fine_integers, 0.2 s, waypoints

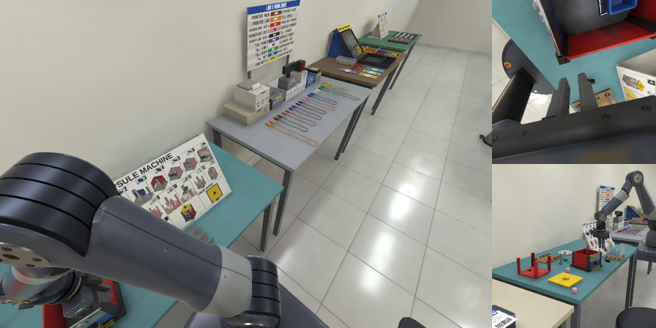R 389 241 908, -3 -19 -98, 98 -19 0, 15. Base. Camera -5 93 1560, 47 -54 -70, -75 -66 0
38853,24112,90794,23187,19174,-2198,1538,0,0,0

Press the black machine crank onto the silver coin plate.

38307,15645,85794,21170,18107,-5096,5884,-5,-64,-2
